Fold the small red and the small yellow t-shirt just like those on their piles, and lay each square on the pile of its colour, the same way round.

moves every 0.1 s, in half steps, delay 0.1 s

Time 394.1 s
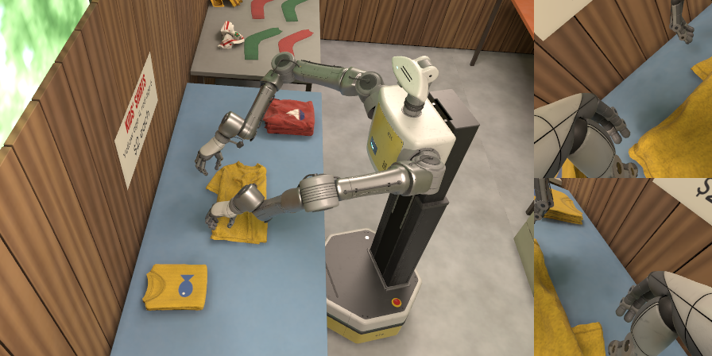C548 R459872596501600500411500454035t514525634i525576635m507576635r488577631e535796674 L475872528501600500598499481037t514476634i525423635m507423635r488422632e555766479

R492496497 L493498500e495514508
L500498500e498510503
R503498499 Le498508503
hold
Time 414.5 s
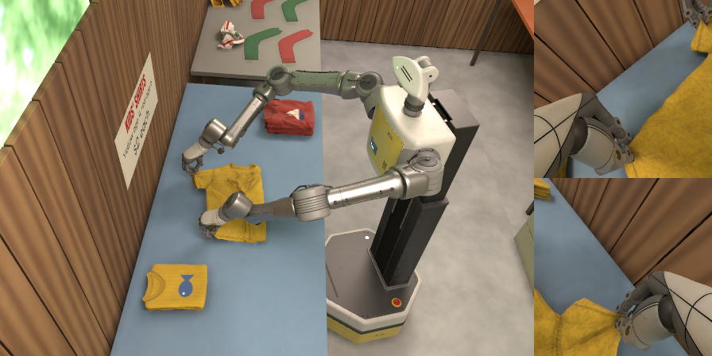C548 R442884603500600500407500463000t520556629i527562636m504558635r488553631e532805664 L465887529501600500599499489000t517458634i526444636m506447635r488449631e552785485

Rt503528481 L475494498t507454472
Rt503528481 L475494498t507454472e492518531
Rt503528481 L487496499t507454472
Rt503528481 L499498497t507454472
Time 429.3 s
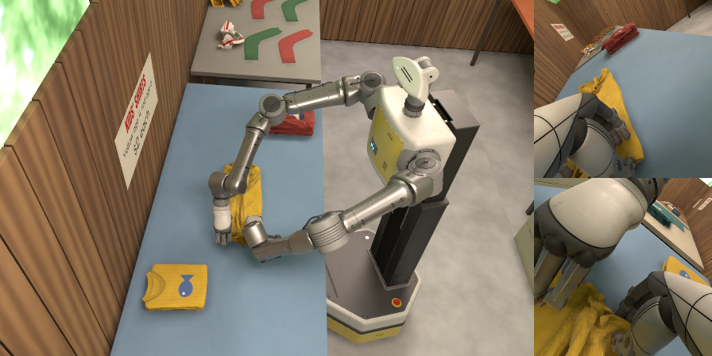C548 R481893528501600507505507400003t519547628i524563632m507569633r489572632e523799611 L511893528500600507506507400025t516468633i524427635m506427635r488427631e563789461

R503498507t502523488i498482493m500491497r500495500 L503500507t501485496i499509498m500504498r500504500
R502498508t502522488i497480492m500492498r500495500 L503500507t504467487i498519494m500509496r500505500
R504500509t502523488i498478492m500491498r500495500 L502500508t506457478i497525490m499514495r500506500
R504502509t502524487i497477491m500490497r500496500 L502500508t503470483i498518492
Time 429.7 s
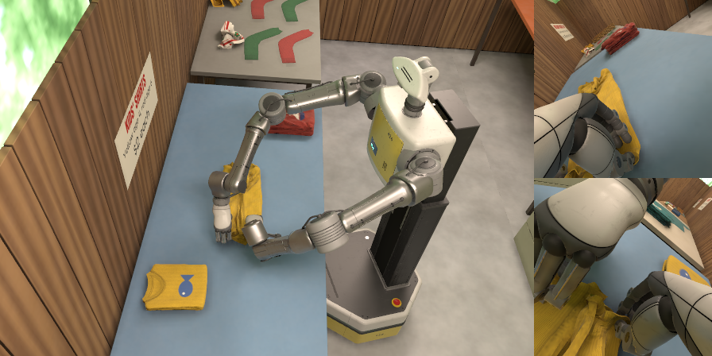C548 R481893529501600507505507400000t519551627i524565634m506565633r489567632e523799612 L511893529500600507506507400005t518456630i524437633m506432633r488431631e563789461

R504502509t502525486i497476490m500489496r500496500 L502500508t501480489i498517493m500508498r500504500
R504504509t503526485i495476490m500488496r500496500 L500500507t501481489i498519492m500504499r500504500
R502504508t502526485i500474489 L500500507t501480489i498521491m500504499r500504500
R502504508t503526485 L501500506t501480488i497523490m500504499r500504500
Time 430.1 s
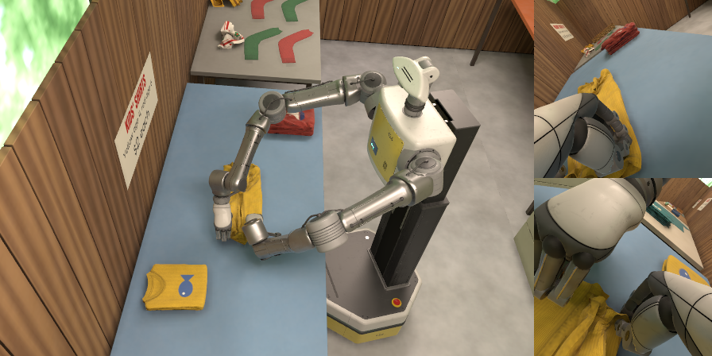C548 R481893531500600507505507400000t519553628i524565635m506562634r489561632e523799613 L511893530500600507506507400000t520443626i524437634m506444630r488437631e562789462

R504498500500500500500t503526485i495474488m499488495r500498500 L500498500t497516508i500498501m501494505
Rt503526484i495473488r500498500 Lt497514508i497501501m501496505r500505500
R503500499t503526484r500498500 Lt497513508i496501502r500505500
Rt503527483i496472487m500488494r500498500 Lt499505504i498503501m500502502r500505500
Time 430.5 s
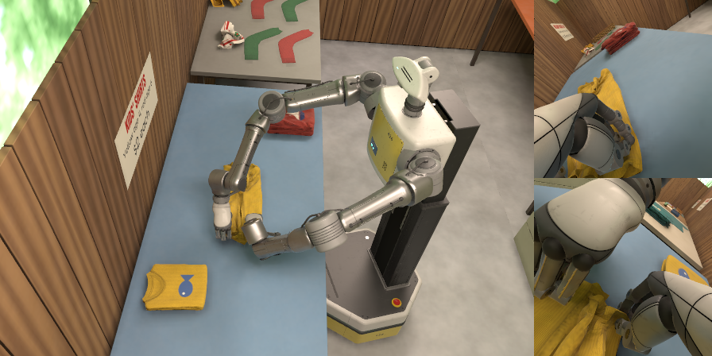C548 R481893531500600507505507400000t520553628i525565635m506561634r489559632e523799614 L510893530500600507506507400000t519449631i527437635m506442634r488441632e562790462

Rt503528483m500488494 Lt500498501i500504500m500504500r500506500
Rt503528483i495472487 Lt500497501i500506500m500505501
Rt503528483 L503500499t501496500i500506500m500505500
Rt503528483i495471487m499487494r500499500 Li500507499m500505500
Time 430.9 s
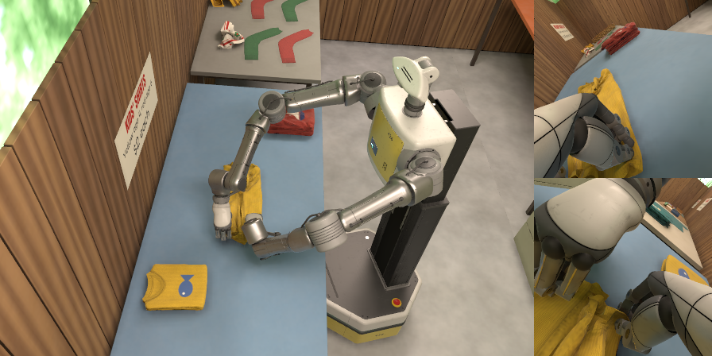C548 R480893531500600507505507400000t520553629i526564636m506561635r489557632e523799614 L510893530500600507506507400000t518454635i526442636m507445636r488448632e562789462

Rt503528483 Lt501487495i498509496m499505497
Rt503528482 Lt504469486i495518492m499510494
Rt503529482i494471486m501487494r500499500 Lt507454473i492526486m498514491
Rt503529482 Lt507453472i492528486m499514492
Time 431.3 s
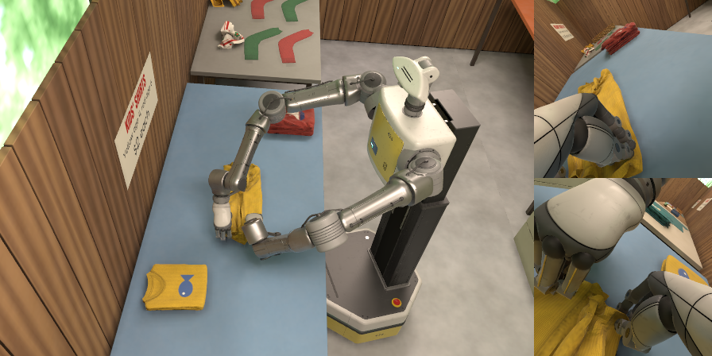C548 R481893531500600507505507400000t519553629i526563636m505560635r489556632e523799614 L511893530500600507506507400000t518452635i526444636m506448635r488449632e562789462

Rt503529481 Lt506456472i492529485
Rt503530481r500499500 Lt506458473m498510494
Rt503530482 Lt505461474
Rt503530482 Lt505461474m500502499
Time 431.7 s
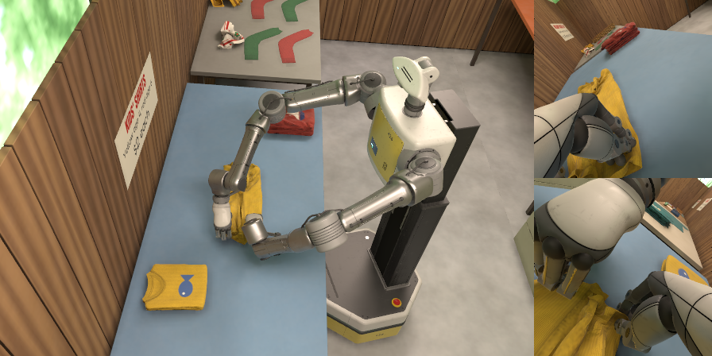C548 R481893531500600507505507400000t519553629i526564636m507560635r489555632e523799614 L511893530500600507506507400000t519445633i528441637m505459629r488449632e562789462

Rt503530481i494470486m499486493 L502490501t504465478i491527487m500499500r500499500
Rt503530481r500499500 L502476501502500501500t501483490i495514494m501492503r500496500
Rt504530481 L501468498504502500500t499502500i496508497m501488506
Rt504530480 L499470494507502500500t498513502i498501498m501484506r500493500
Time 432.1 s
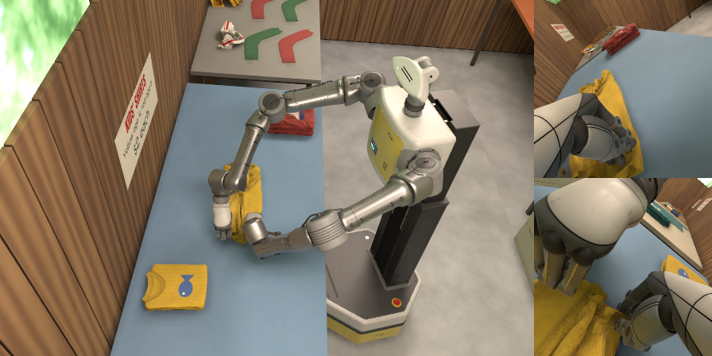C548 R481893531500600507505507400000t519554630i526564637m506561635r489554632e523799614 L511890530500600508505508400000t519445633i528440637m505456630r488447631e563787461

Rt504530480i494469485 L495480490509500501500t498509502i498503499m501490505r500497500
Rt504530480 L493492486509500501500t498510501i499499499m501489503r500495500
Rt504530480 L494498487507500500500t499506501i499501499m500493502r500499500
Rt504531480i494469485 Lt499508501i499498499m500491502r500496500
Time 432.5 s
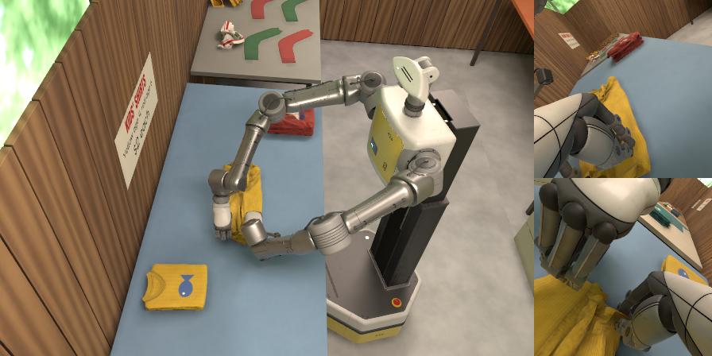C548 R481893531500600507505507400000t519553630i526564637m506560635r489554632e523799614 L509886528499599514505514401000t518454634i526441636m507444634r488441631e565789458

Rt504531480 L500500500t499508500i499494500m500492501r500494500
Rt504531480 Lt498510500i500490500m500490500r500490500
Rt504531480m499485492 Lt498511500i500489500m500489500r500489500
Rt504531480 Lt498511500i500488500m500489500r500489500
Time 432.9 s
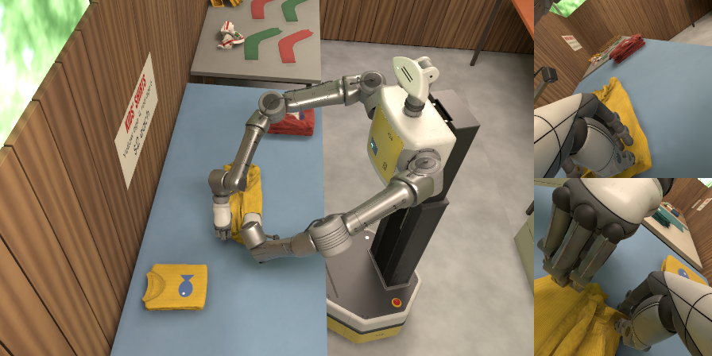C548 R481893531500600507505507400000t519553630i526564637m506560636r489554632e523799614 L509887528500599515505515401014t516465634i525434635m506434635r488434631e565789458

Rt504531480 Lt498510500i500489500m500490500r500490500
Rt504531480 Lt499507500i500493500
Rt504531480
Rt504531480
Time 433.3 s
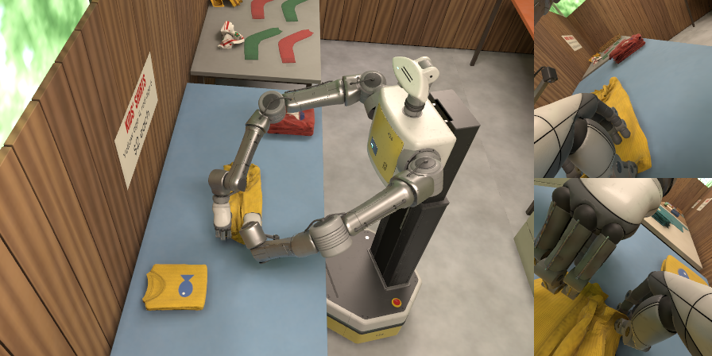C548 R481893531500600507505507400000t519553630i526564637m505560635r489554632e523799614 L509887528500599515505515401037t514476634i525422635m506422635r488422631e565789458

Rt504531480
Rt504531480
Rt504531480 L502504501
Rt504531480 L502512501
Rt504531480 L502518501
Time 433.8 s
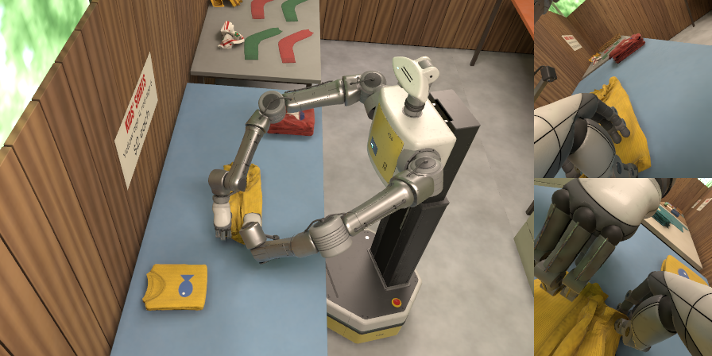C548 R481893531500600507505507400000t519553630i526564637m505560635r489554632e523799614 L509888528500599515505515401038t514476634i525422635m506422635r488422631e565790458

Rt504531480 L502520501
Rt504531480 L503516502
Rt504531480
Rt504531480
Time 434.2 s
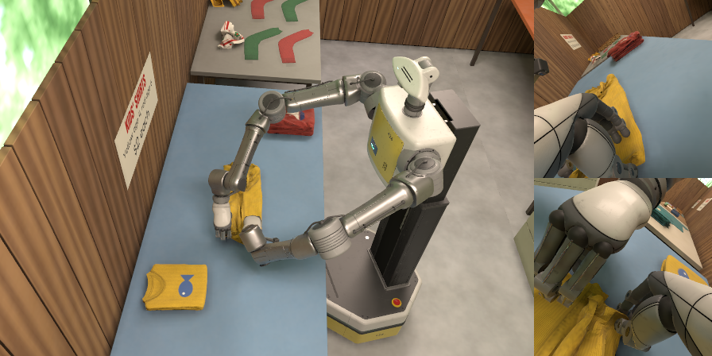C548 R481893531500600507505507400000t519553630i526564637m505560635r489554632e523799614 L509891528500599515505515401038t514476634i525422635m506422635r488422631e565793459

Rt504531480
Rt504531480
Rt504531480 L500502500
Rt504531480 L499508502
Rt504531480 L501510503
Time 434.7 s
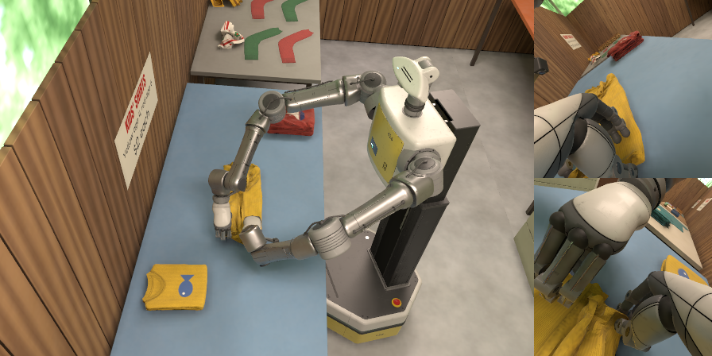C548 R481893531500600507505507400000t519553630i526564637m505560635r489554632e523799614 L509892528500599515505515401038t514476634i525422635m506422635r488422631e565794459

Rt504531480 L503508502
Rt504531480 L503506502
Rt504531480 L503504502t500501500
Rt504531480
Rt504531480
Rt504531480 Lt500499500r500502500
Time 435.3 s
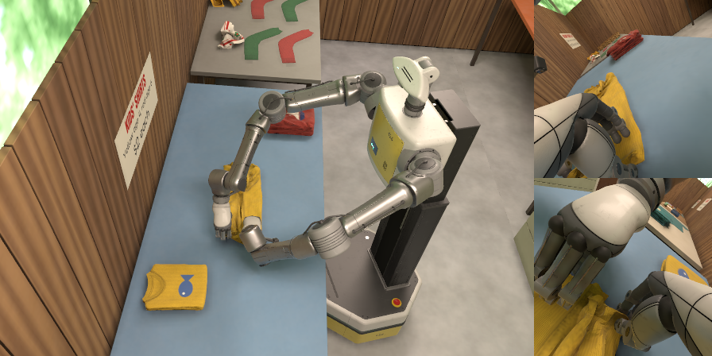C548 R481893531500600507505507400000t519553630i526564637m505560635r489554632e523799614 L509892528499599515505515401038t514477634i525422635m506422635r488422631e565793459

Rt504531480 L502502504t501490498i499505499m500502499
R503502502t504531480 L503502507t502479495i499511497m500506498r500504500
Rt504531480 L503502507t504465488i498519495m500510497
Rt504531480 L501498506502500501500t503470488i499517495m500510497r500505500
Rt504531480 L501498506t497514505i501492503m500497502r500501500
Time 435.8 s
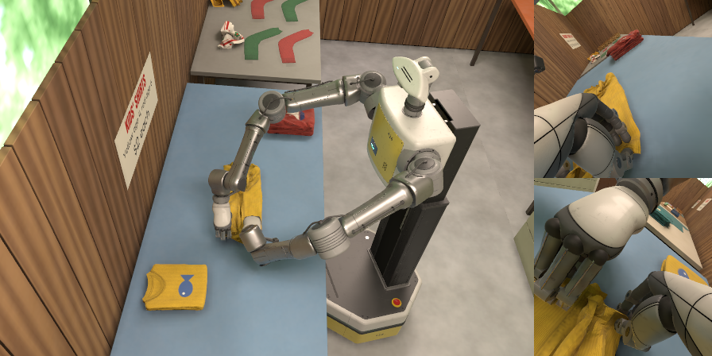C548 R481893531500600507505506400000t519553630i526564637m505560635r489554632e523799614 L509893529499599515505515401001t519450627i524436632m506431632r488426631e565794459

Rt504531480 L501498506i501491503m500497503r500504500
Rt504531480 L502500508t497515506i501494502m500496502r500503500
Rt504531480 L502502508t501485496i499510498m500506499r500505500
Rt504531480 L500506507t504465485i498521493m500511496
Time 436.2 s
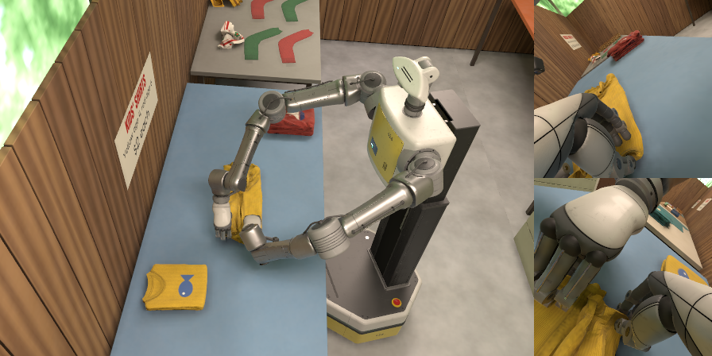C548 R481893531500600507505507400000t519553630i526564637m505560635r489554632e523799614 L509893530499599515505516401018t516464633i525430635m506429634r488431631e564794460

Rt504531480 L500502507t505459478i497524490m500513495r500503500
Rt504531480 L503498507t503470482i498519492m499510496r500503500
Rt504531480 L503500507t503472483r500503500
Rt504531480 L502502508t503472483m500505499
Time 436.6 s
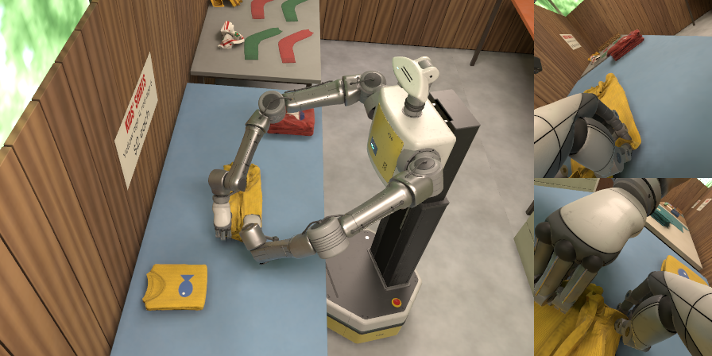C548 R481893531500600507505506400000t519553630i526564637m505560635r489554632e523799614 L509894531499599516505516401000t519450629i525435633m506439631r488435631e564795461

Rt504531480 L502502508t503472483i497522491m500506499r500503500
Rt504531480 L502504508t503471483i496523491
Rt504531480 Lt503471483m500507498r500502500
Rt504531480 L502502504t503470482i497524490r500502500
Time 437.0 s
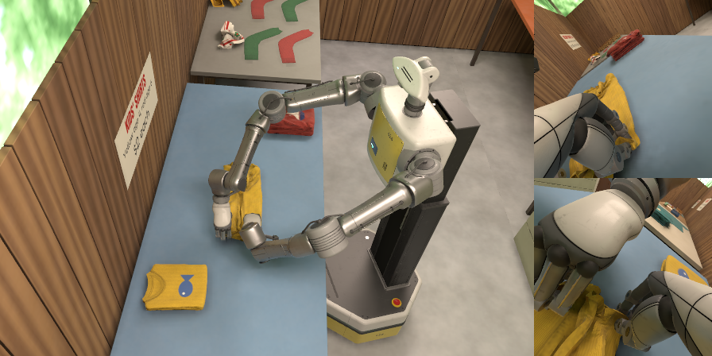C548 R481893531500600507505507400000t519553630i526564637m505560635r489554632e523799614 L509894533499599516505516401000t519448629i519434634m506440632r488438631e564796461

Rt504531480 Lt503472483i503526489
Rt504531480 Lt503473483m500507497
Rt504531480 Lt503473483
Rt504531480 Lt503473483e501518503
Rt504531480 Lt503473483e510534495
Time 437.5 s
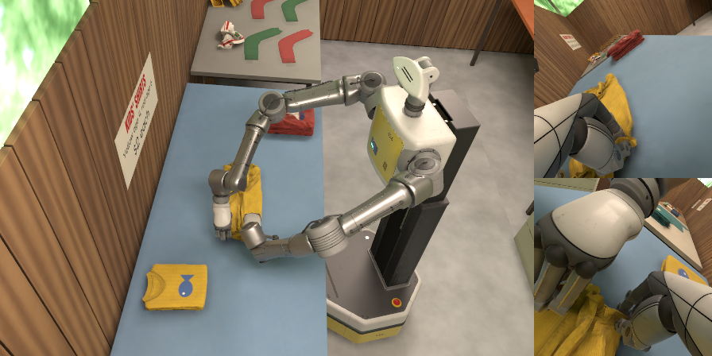C548 R481893531500600507505507400000t519553630i526564637m505560635r489554632e523799614 L509894533499599516505516401000t520447629i518434634m505441632r488439631e564796461

Rt504531480 Lt503473483e519548489
Rt504531480 Lt503473483e521552490
Rt504531480 Lt503473483e518552495
Rt504531480 Lt503473483e521556497
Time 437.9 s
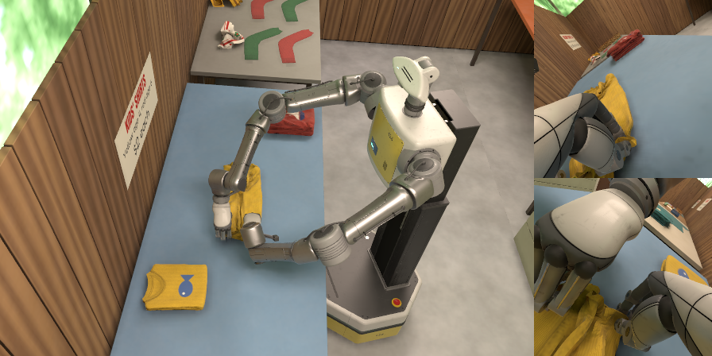C548 R481893531500600507505507400000t519553630i526564637m505560635r489554632e523799614 L509894533499599516505516401000t520447629i518434635m505441632r488439631e568806458

Rt504531480 Lt503473483e521558501
Rt504531480 Lt503473483i504527489e521558504
Rt504531480 Lt503473483e522560507
R503498502t504531480 L502500501498498499500t503473483r500501500e516546508
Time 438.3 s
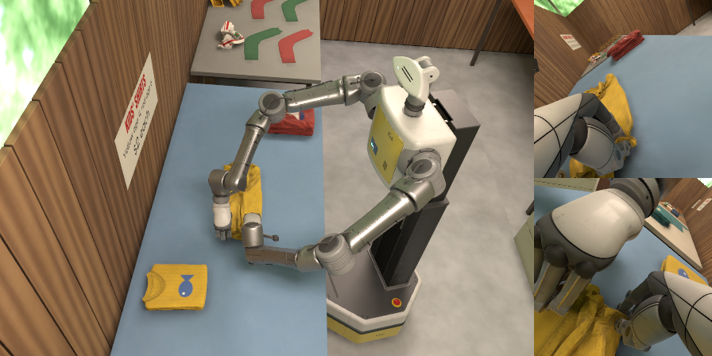C548 R481893531500600507505506400000t519553630i526564637m505560635r489554632e523799614 L509894533499599516505516401000t520446629i518434635m505441632r488439631e573817457

R504490505502500501500t504531480 L501490503496496500500t503472483e505514503
R502480508t504531480 L501478506493494500500t503472482
R502466511502500501500t504531480 L502464508491492499500t503472482m501508497
R502456515503500502500t504531480 L504454512491492499500t503472482i503528488
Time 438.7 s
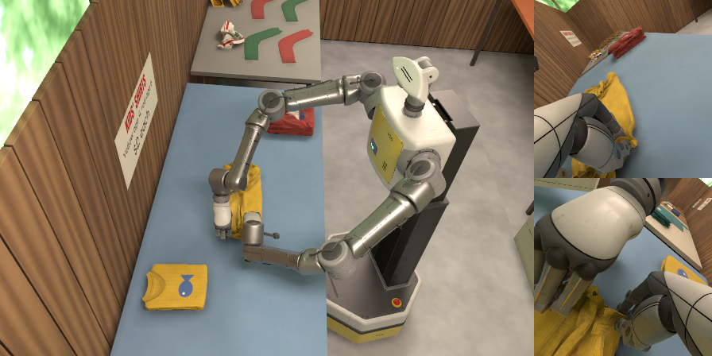C548 R480891531500600507505507400000t519553630i526564637m505559635r489554632e522797615 L508892533499599513508513401000t520446629i518434635m505441633r488440631e574817456

R502448520t504531480 L504446517493494500500t503472482
R501442524t504531480e494464525 L503442521496498500500t503472482i502528488r500501500
R502444527498500499500t504531480e496464528 L504442527497500498500t503472482
R501444529t504531480e498468532 L504444531t503471482m499509496
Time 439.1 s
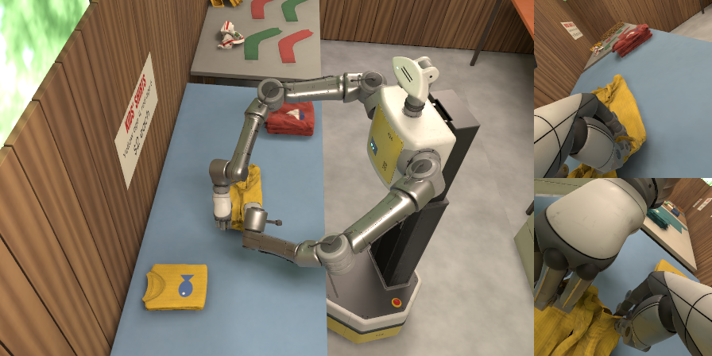C548 R480879536499600508505508400000t519553630i526564637m505559635r489554632e521785622 L509880537499600507512507401000t520446629i522435635m506440633r488441631e570804455

R500446533498500499500t504531480e500472538 L502446534498500499500t503471482r500501500
R500450538497500498500t504531480e499478539 L502450537t503471482
R500454540496500500500t504531480e503484544 L504456543497500501500t503471481i498529487
R498456544496498500500t504531480e504484543 L503458547496500500500t503471481m501508496r500501500
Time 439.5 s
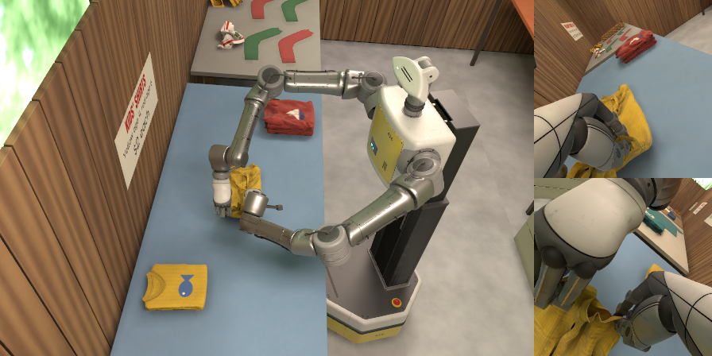C548 R480869542500600507505507400000t519553630i526564637m505559635r489554632e521779630 L509870543500600506512506401000t520445629i522434636m505442633r488442631e567798457

R499460549496498500500t504531480 L503460552496500500500t503471481
R500464552496500500500t504531480 L502464553496500500500t503471481m500508496
R499470554494500498500t504531480 L502470553496500500500t503471481r500501500
R498472556494500498500t504531480 L499470554496500500500t503471481m500509496
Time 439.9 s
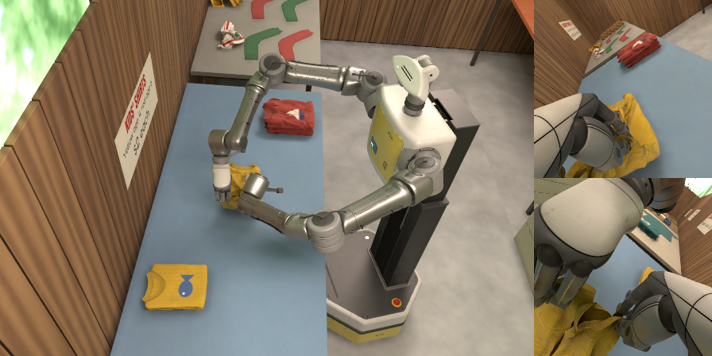C548 R479860554499600502505502400000t519553630i526564637m505559635r489554632e523774645 L509860556500600502512502401000t520445629i526435636m506442633r488443631e560788466

R499474557494500498500t504531480 L499474557t503471481
R500478559494500498500t504531480e513502546 L501478558497500501500t503471481
R498484558494500498500t504531480e518504547 L501484558496500500500t503471481
R497490560493500500500t504531480e516512546 L500490559496500500500t503471481
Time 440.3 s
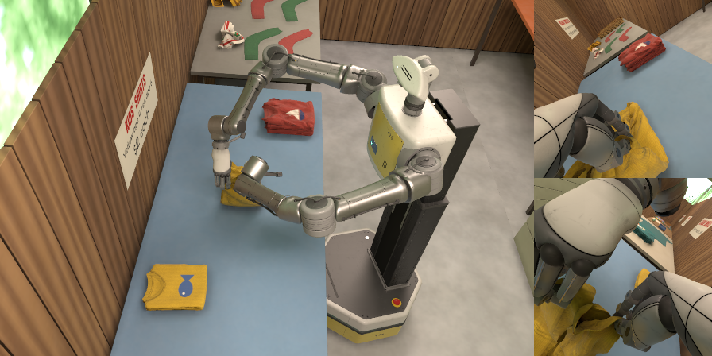C548 R479855565500600498505498400000t519553630i526564637m505559635r489554632e526773655 L508856567500600500512500401000t520444629i526435636m506443633r488443631e556784474

R499498561493500500500t504531480 L499496561496500500500t503471481
R501506562491500499500t504531480 L502506560496500500500t503471481
R498510558491500499500t504531480 L501510558496500502500t503471481i494529487
R498516558491500499500t504531480 L501514558496500502500t503471481
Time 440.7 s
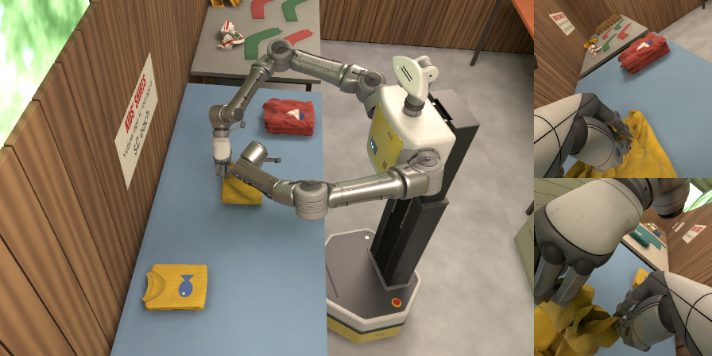C548 R478855579500600491505491401000t519553630i526564637m505559635r489554632e530776667 L508856580502600496512495401000t520444629i526435636m506442633r488443631e551782487

R501518555492500497500t504531480e515528529 L501516555497500501500t503471481
R499520557491500499500t504531480e515524529 L501520555497500501500t503471481r500501500
R499524554491500499500t504531480 L500524552497500501500t503470480m499509495
R500528552491500499500t504531480 L500528552497500501500t503470480
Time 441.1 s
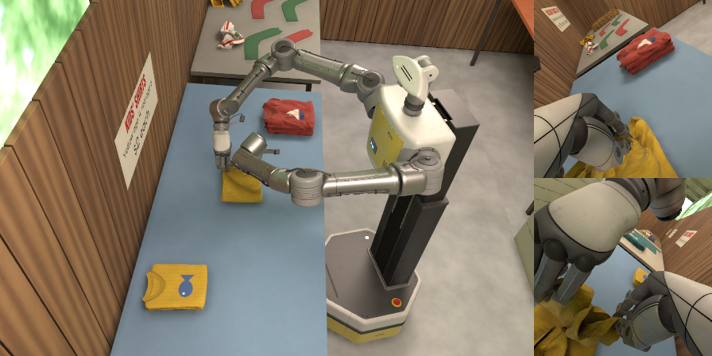C548 R477860593501599483505483402000t519554630i526564637m505559635r489554632e536783677 L507861594502600492512492401000t520445629i526436636m506443633r488444631e549785504

R499532549490500501500t504531480 L501532550497500501500t503470480
R500536548491500499500t504531480 L503536544494500501500t503470480
R501542543491500499500t504531480 L501540539494500501500t503470481
R501546536491500499500t504531480 L501546536497500501500t503470481
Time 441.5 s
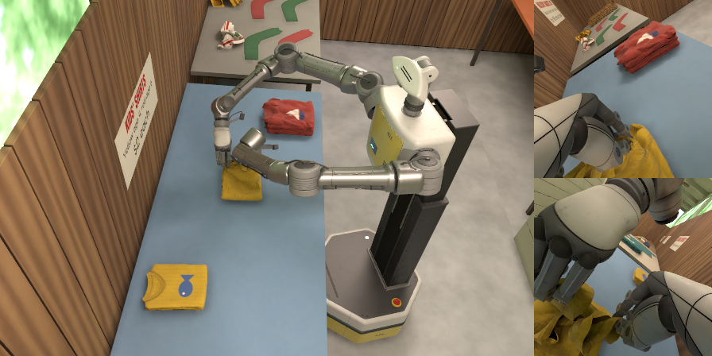C548 R476868604501597476505476403000t519554630i526564637m505559635r489554632e540791682 L506868605502599489512488401000t520445629i526436636m505443633r488444631e549791518

R500548533491500499500t504531480 L503550533497500501500t503470480
R501546529490500501500t504531480 L502548527496500502500t503470480i494530486
R502542523490502501500t504531480 L500542522496500502500t503470480
R503534518t504531480 L503534514497500501500t503470480
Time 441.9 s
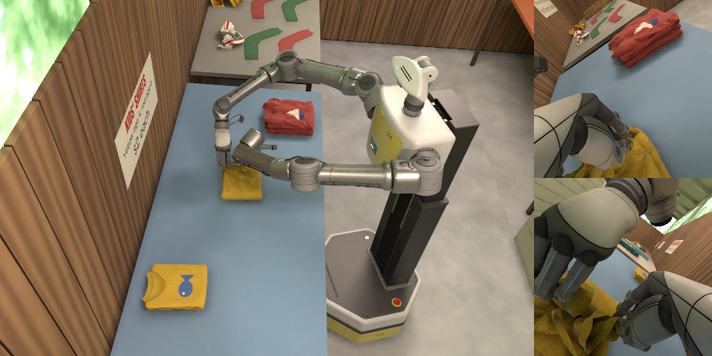C548 R476878611501595469505469405000t519554630i526564637m505559635r489554632e542801682 L506879612502599486512486402000t520444630i526435636m505443633r488444631e552799529

R502526511497500501500t504531480 L505526508t503470480
R502516504497500501500t504531480 L504516505t504470480
Rt504531480 Lt504470480
R503498499500500500500t504531480 Lt504470480
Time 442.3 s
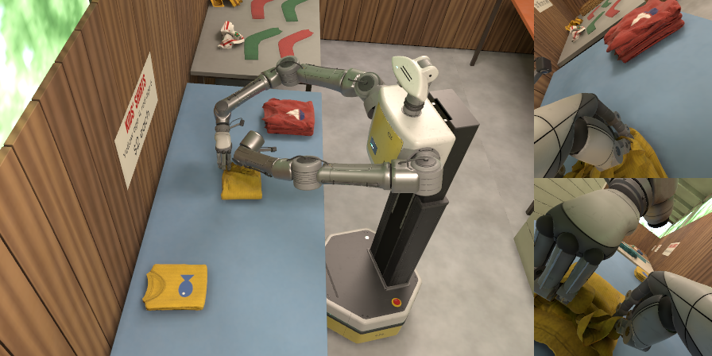C548 R476884613501594466505466406000t519554630i526564637m505559635r489554632e543805681 L506884614502599485512485402000t520444630i527435636m505443633r488444631e553803532

Rt504531480 Lt504470480
Rt504531480 Lt504470480
Rt504531480 Lt504470480
R501496498t504531480 Lt504470480
R499496497t504531480 L503496495t504470480
R500496496t504531480 Lt504470480
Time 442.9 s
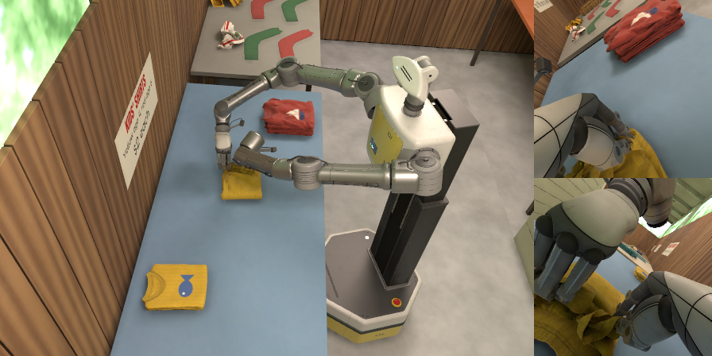C548 R476884613502594466505466406000t519554630i526564637m505559635r489554632e542805681 L506884615502599485512485402000t520444630i527435636m505443633r488444631e553803532

R502496497t504531480 Lt504470480
Rt504531480 Lt504470480
Rt504531480 Lt504470480
Rt504530481 Lt503471481
R507498500t502522488i495475489m501491495r500503500 Lt502480488i495524490m501505498r500498500
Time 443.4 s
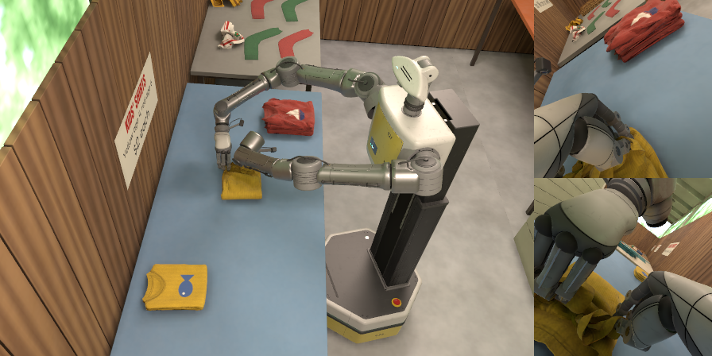C548 R476884613502594466505466406000t519554630i526564637m505559635r489554632e542805681 L506884614502599485512485402000t520444630i527435636m505443633r488444631e553803532

R513498499t499505499i497486495m501496498r500505500 Lt499497498i497514495m501501500r500497500
R509494501t497486504i499498498m501504500r500509500 L504496500t497516504i498502499m501493502r500492500
R504492505t497486505i499496499m501501500r500505500 L505494503502500501500t497516505i496504499m500496502r500496500
R502492511t496480504i499498498m501504499r500506500 L501492510508500503500t496521505i497500499m500493502r500495500
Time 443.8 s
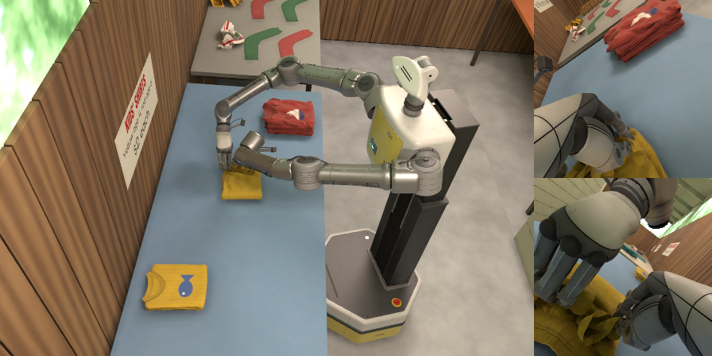C548 R477883613501594466505466406001t518545633i525562636m506562635r489561632e543805682 L506884615502599485512485402000t518455632i525438636m506439635r488438631e553803532

R503492518t497484502i500505500m501506500r500507500 L498492515513500501500t497516503i499495500m500493501r500494500
R501492524t498489500i500509500m500509500r500510500 L496492521513500501500t498511500i500490500m500491500r500491500
R501494529i500510500m500508500r500509500 L494494525513500501500t499506499i500491500m500492499r500491500
R501498532 L496498526513500501500
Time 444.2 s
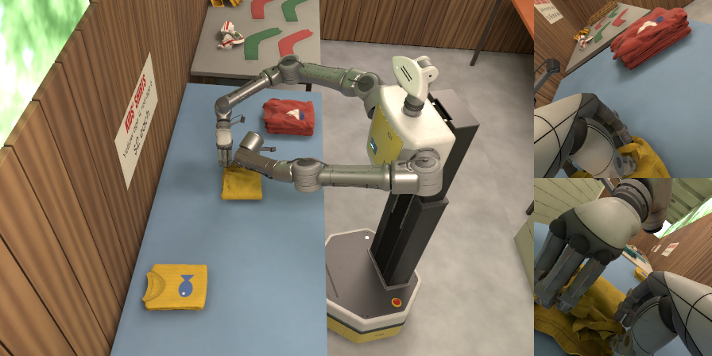C548 R476882619501594466505466406024t515530635i525570635m507570635r489571632e545804684 L504883620501600495512495401024t515470634i524430635m506430635r488430631e554806533

R502500530i500503500 L496500526513498501500t500501500i500497500
R502498527m500501500 L496500526512500503500
R501496524 L497496524511500502500
R502486520504500500500 L503486518508500503500
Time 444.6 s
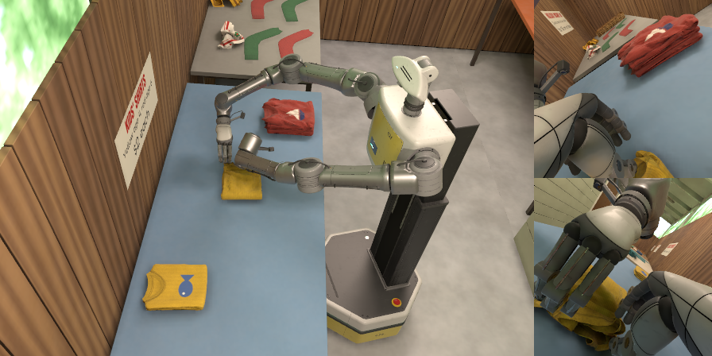C548 R476882625501594466505466406027t515529634i525573635m507572635r489573632e546805685 L503883626500600503512503401028t515471634i524427635m506427635r488427631e556810536

R503474514507500500500 L502474511505500503500e497484505
R501470503507500500500 L503470502e494474498
R497472498507500500500t500499500i500501500m500501500r500501500 L509472494t500501500r500499500e490476489
R494468494509500501500 L513468487e488476478
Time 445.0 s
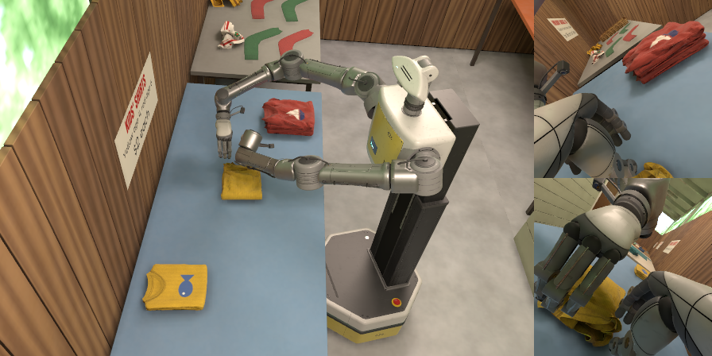C548 R476877627502596471505471405027t515529634i525573635m507573635r489573632e546800687 L503878628499600506512506401028t515471634i524427635m506427635r488427631e555806535

R492460490511500502500 L513460480i500499500m500499500e484468469
R491454485515500502500t500499500m500501500r500501500 L519458470t500501500r500499500e482462453
R492456479519500500500t500499500i500501500 L525460457t500501500i500499500m500498500e482462439
R492462469519500500500t500498500m500501500r500501500 L526470445501500498500t500502500i500499500r500499500e486468436
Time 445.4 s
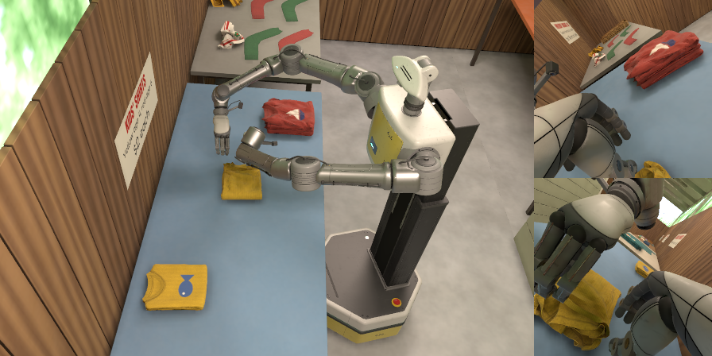C548 R473869625501598481505481402030t515528634i525574635m507574635r489575632e544792687 L506870622499600506512506401030t515472634i524426635m506426635r488425631e550796523

R492470464516500501500t500499500 L524478440r500499500
R496480462515500502500t500499500i500501500m500502500r500501500 L522486436501502498500i500498500m500499500r500499500
R497484460515500502500t500499500m500501500 L522490436t500501500r500499500
R497484460513500501500i500501500m500501500r500501500 L520490435503502499500t500501500m500499500r500499500
